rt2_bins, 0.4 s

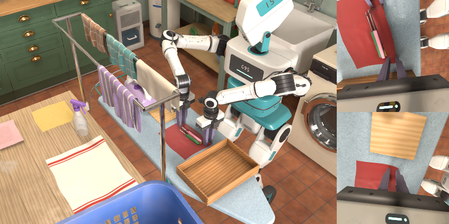R 460 -114 894, 0 0 -100, -100 4 0, 20. L 457 71 899, 1 0 -100, -99 10 -1, 20. Base. Camera 1356 843 2102, -49 -58 -66, -76 65 -1

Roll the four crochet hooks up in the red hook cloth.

0 124 129 127 128 128 128 215 124 128 128 128 128 128 216 128 128 128
